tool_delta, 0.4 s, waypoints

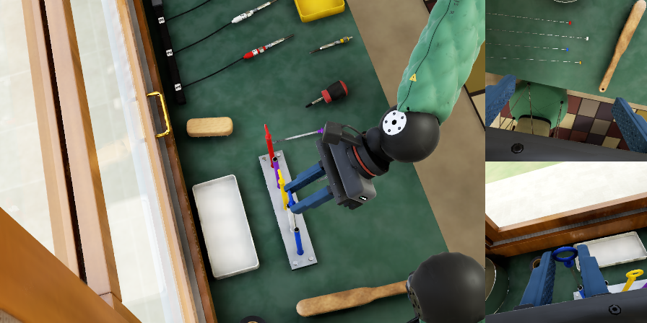R -51 1047 457, -82 53 -21, -24 1 97, 27. L 128 1008 225, 0 100 0, -24 0 97, 110. Camera 1311, -12 89 45, 99 13 0

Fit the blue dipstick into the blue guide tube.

R481500512500500500473 L500500500
